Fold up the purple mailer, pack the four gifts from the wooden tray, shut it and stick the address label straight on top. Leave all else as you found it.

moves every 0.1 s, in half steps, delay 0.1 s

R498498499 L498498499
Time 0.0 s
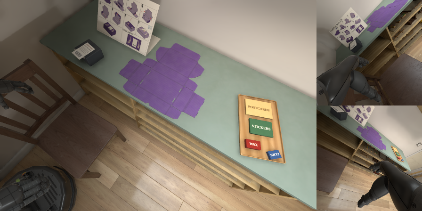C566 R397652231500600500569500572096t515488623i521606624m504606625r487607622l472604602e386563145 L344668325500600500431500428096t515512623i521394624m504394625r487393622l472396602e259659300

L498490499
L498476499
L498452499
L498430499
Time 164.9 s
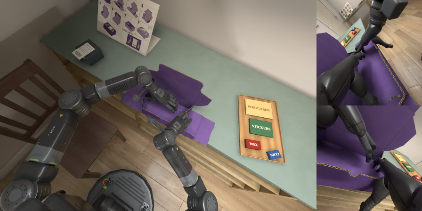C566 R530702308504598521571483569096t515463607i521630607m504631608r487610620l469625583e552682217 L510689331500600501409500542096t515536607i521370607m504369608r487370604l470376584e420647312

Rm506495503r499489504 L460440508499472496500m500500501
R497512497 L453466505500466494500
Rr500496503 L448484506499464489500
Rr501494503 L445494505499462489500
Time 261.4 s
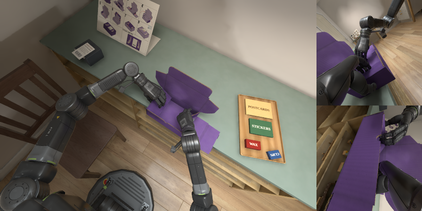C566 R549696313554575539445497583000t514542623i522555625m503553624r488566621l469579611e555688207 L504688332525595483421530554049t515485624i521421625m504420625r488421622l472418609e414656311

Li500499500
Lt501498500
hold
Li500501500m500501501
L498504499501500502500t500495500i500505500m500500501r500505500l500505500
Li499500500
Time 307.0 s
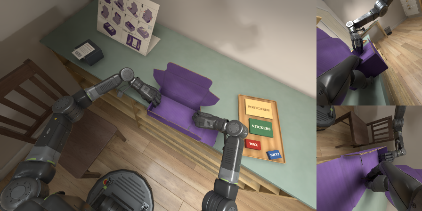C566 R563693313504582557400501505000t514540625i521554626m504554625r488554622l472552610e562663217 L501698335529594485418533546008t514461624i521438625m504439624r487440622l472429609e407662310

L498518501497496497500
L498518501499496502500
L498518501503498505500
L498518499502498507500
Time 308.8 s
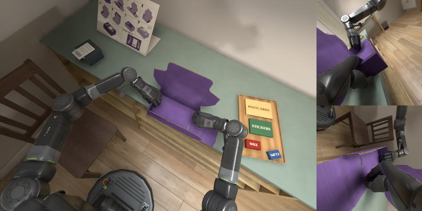C566 R563694313504583556400501505000t515540625i521554626m504554625r487553621l473552609e562664217 L500698336520597490414522546008t515460623i521437624m504437625r487437622l472427609e408658311

Rl499499500 L497488503489500480500
L495486505488498478500
L495484503488498478500t501497499m500501500
L496486501489500478500m500502500
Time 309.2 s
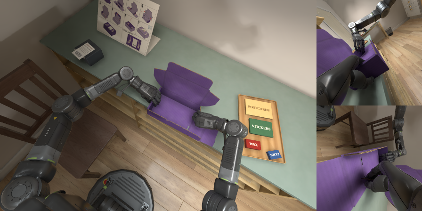C566 R563694313504583556400501505000t515540625i521554626m504554625r487553622l472552610e562664217 L500697336532593483418537544011t515463624i521436625m504437625r487437622l472427609e407661311

L498494499494500486500t501495499l500501500
L498504499496500493500t501494498i500502499
L500506500t501492498
Rl501498499 L499508498t501491497i500503499
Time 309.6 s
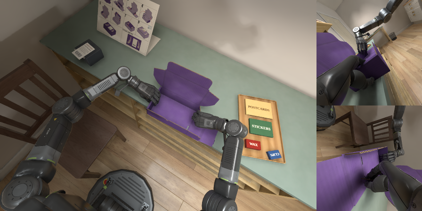C566 R563694313504582556400501505000t515540625i521554626m504554625r487554622l472552610e562664217 L500696337539589479421545543012t515464624i521435624m504439625r487437622l472426609e406664310

L499512498499498498500t501491497
L499514498t501490497l500502500
L499518498t501489497i499503500
L498522499499500498500
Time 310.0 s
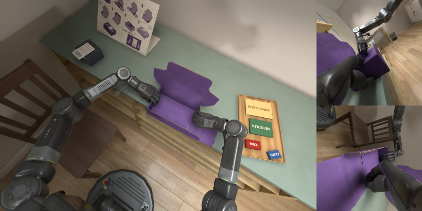C566 R563694313504583556400501505000t515540625i521554626m504554625r487554622l472552609e562664217 L500696337540589479422545542012t515464624i521435624m504439625r487437622l472426609e406665310

Lt501488496i500504500l500503500
Li500506499
Lt501487496i500507499l500504501
L499520498t501487496
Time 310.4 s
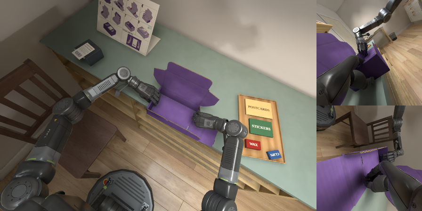C566 R563694313504583556400501505000t515540625i521554626m504554625r487554622l472552609e562664217 L500696337541589480422545543012t515463624i521434625m504439625r487437622l472426609e406665310

Lt501486496i500508499
Lt501485495i500508499l500505500
Lt501484495i500508499l501505500
Lm501516491r501516493
hold
Lm500515491r502516492
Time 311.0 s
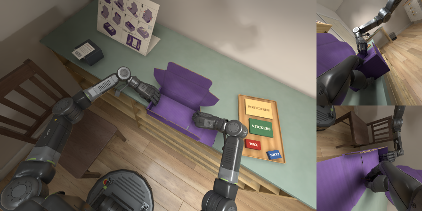C566 R563694313504583556400501505000t515540625i521554626m504554625r487554622l472552609e562664217 L501696337540589480422545543010t515464624i521435625m505442623r487441620l472427609e406665310

Lm500515490r502516492
hold
hold
hold
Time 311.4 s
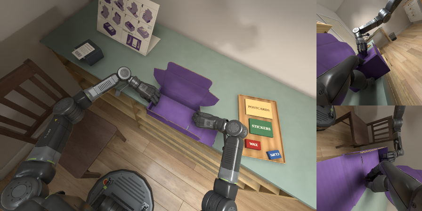C566 R563694313504582556400501505000t515540625i521554626m504554625r487554622l472552609e562663217 L501696336540589480422545544010t515466625i521438625m508444622r486443620l472429609e407665310

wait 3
L496526501
L496528499
L496530499
L496534499
L496536499
L496538499
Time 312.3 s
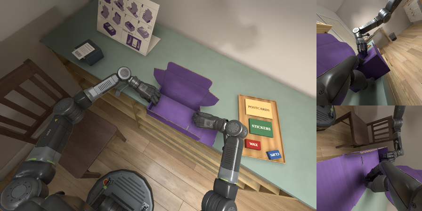C566 R563694313504582556400501505000t515540625i521554626m504554625r487554622l472552609e562663217 L501696336541589480422545544010t515466625i521438625m508444622r486444620l471429609e407665310

hold
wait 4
L496520499496500499500t500491498i500502500m499507496r502507497l501501500
L496506499496502499500t500501500i500499500m500501500r500501500l500499500
L496504499496502499500m500499500r500499500
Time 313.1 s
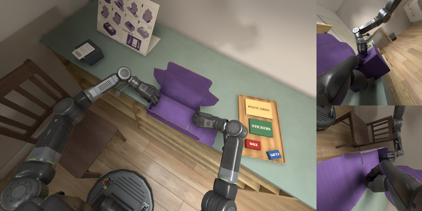C566 R563694313504582556400501505000t515540625i521554626m504554625r487554622l472552609e562664217 L501696336540589479422545544010t515466625i522438625m508444622r486443620l471429609e408665310

L498504499t500501500i500499500m499499500r499498500l500498500e498498501
L499498498501500504500t500501500i500498500m500498500r500498500l500497500e499488502
L499492498507500512500t500502500i500497500m500498500r500498500l500497500
L499486496508500515500t500509499i499493500m500491501r499490500l500495500
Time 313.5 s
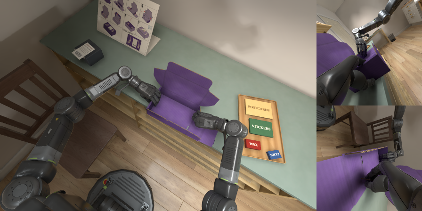C566 R563694313504583556400501505000t515540625i521553626m504554625r487554622l472552609e562664217 L501696336539590478422544545015t515469625i522435625m508441623r485441620l471427609e408664310

L501482496510498515500t500507500m499489502r500493500l501497500
L501482496510498517500i499498501m498492502r500493501l502500500
L501484496510500517500t500501500m498498501r501497501l502503500
L501490496i500502500m497500501r502498501l502504500
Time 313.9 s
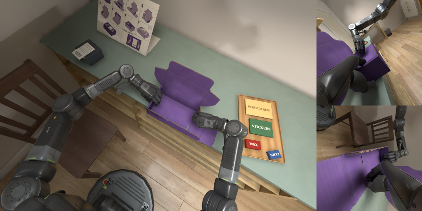C566 R563694313504583556400501505000t515540625i521554626m504554625r487553621l472552609e562664217 L501693337528595485418532547031t515476625i521429625m507431624r485433621l471423609e408659311

Ll501504500
hold
Ri499495498l501500500
hold
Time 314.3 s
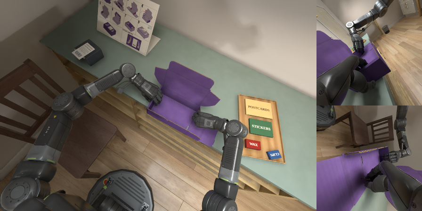C566 R563694313504583556400501505000t515540625i521554626m504554625r487553621l472552609e562664217 L501692336524596487417527548030t515476624i521431625m504431625r487431622l473428609e409657312

hold
L498500499
L496500499
hold
hold
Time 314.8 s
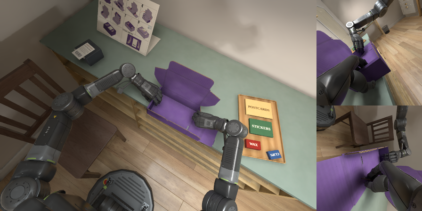C566 R563694313504583556400501505000t515540625i521554626m504554625r487553621l473552609e562664217 L500692337524596487417527548030t515476624i521431625m504431625r487431622l473428609e409657312

hold
Ri500495498m500498499l499500500 L500490500501500502500
L502480501505500505500
L503466503506500510500
L505456505505498512500
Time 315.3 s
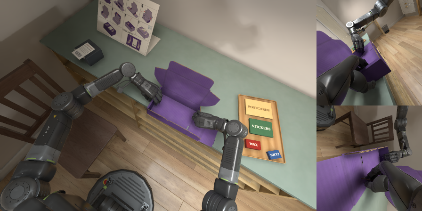C566 R563694313504583556400501505000t515540625i521554626m504554625r487553621l472552609e562664217 L500691337523597488416526548030t515476624i521431625m504431625r487431622l473428609e409655312

L505452505507498512500
L503452505507500512500
L496458507507500512500
L490468507507500510500e512466501
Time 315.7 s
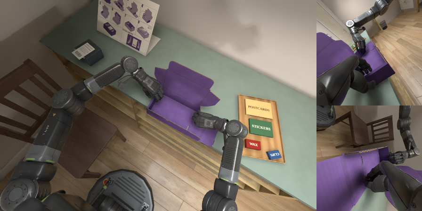C566 R563694313504583556400501505000t515540625i521554626m504554625r487553621l472552609e562664217 L501682338514599492414516548030t515476624i521431625m504431625r487431622l473428609e413649312

L486482506504500507500
L486496506
L488508505
L493514502
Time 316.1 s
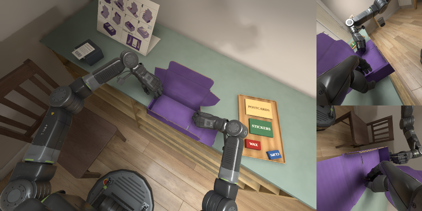C566 R563694313504583556400501505000t515540625i521554626m504554625r487553621l472553609e562664217 L499678340509599495413510549030t515476624i521431625m504431625r487431622l473428609e414644312

L498514499502500501500
L501514498
Rl501499500 L501514498
L499520498
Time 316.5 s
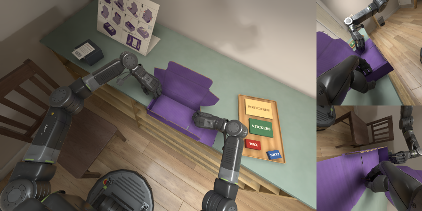C566 R563694313504582556400501505000t515540625i521554626m504554625r487554622l472553610e562664217 L498681341509599496413510549029t515476624i521431625m504432625r487431622l473428609e413645312

L498522499m500498501
L496526499m500497502
L496526499m500497503
Li500499501m500496504
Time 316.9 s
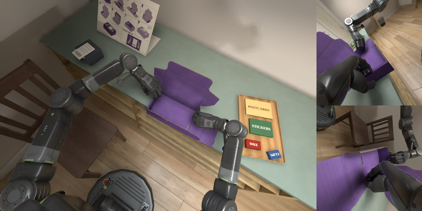C566 R563694313504582556400501505000t515540625i521554626m504554625r487554622l472553610e562664217 L498681341511599496413511549028t515476624i521432625m504433623r487431622l473428609e413646312

Li500498501
Lm499495505
Lm499494505
hold
Li500498500m500493505
Lm500492505
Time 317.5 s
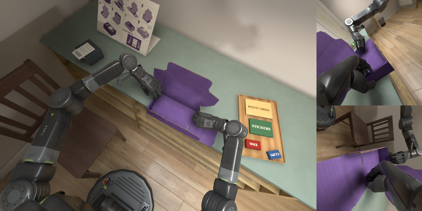C566 R563694313504582556400501505000t515540625i521554626m504554625r487554622l472553610e562664217 L498681341511599496414512549029t515476624i521430626m504433623r487431622l473428609e413646312

Lm500491506
R501498498t503514495i500493497r501497498l500498499 Lm499491506
R499498496500502500500t504521492i499489496m501496498r501496498 L496526501500502506500i500501500m499490506
R496500491500506500500t504522491i499489495m501495497 L496524501500504506500
R494498486500508500500 L496522501500506506500m499490506
